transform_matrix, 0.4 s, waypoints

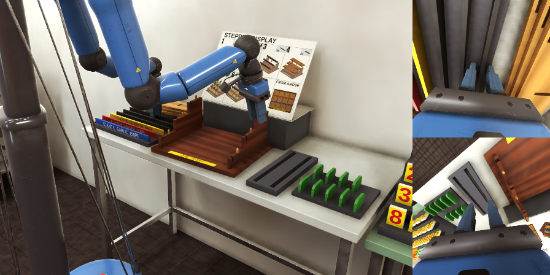R 515 -282 212, 24 -1 -97, 2 100 0, 30. L 460 364 31, 0 0 -100, 94 33 0, 26. Base. Camera -240 -1192 636, 49 78 -39, 85 -53 0
right matrix: -0.970 0.020 0.243 0.515 0.019 1.000 -0.005 -0.282 -0.243 0.000 -0.970 0.212; gripper: 0.030
left matrix: -0.334 0.943 0.001 0.460 0.943 0.334 0.001 0.364 0.001 0.001 -1.000 0.031; gripper: 0.026
base: 0.000 0.000 0.000

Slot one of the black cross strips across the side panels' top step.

right matrix: -0.970 0.020 0.242 0.515 0.019 1.000 -0.005 -0.282 -0.243 -0.001 -0.970 0.212
left matrix: -0.334 0.943 0.002 0.460 0.943 0.334 0.002 0.365 0.001 0.002 -1.000 0.031; gripper: 0.000
